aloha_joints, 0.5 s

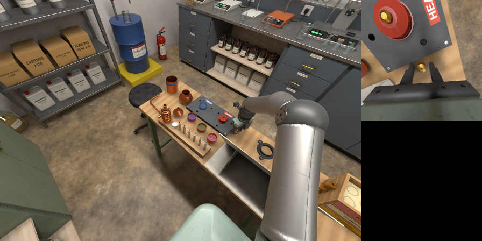R joints -27 59 8 78 -10 43 -33, 568 321 16, 0 0 -100, 94 -34 0, 38. Torso joints 542. Base. Head 46 53. Camera -16 203 766, 42 43 -80, 71 -70 0
[-0.466, 1.033, 0.134, 1.363, -0.172, 0.759, -0.567, 0.34, 0.542, 0.000, 0.000, 0.000, 0.796, 0.921]

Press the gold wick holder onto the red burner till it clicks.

[-0.466, 1.021, 0.135, 1.368, -0.171, 0.765, -0.567, 0.12, 0.542, 0.000, 0.000, 0.000, 0.796, 0.921]
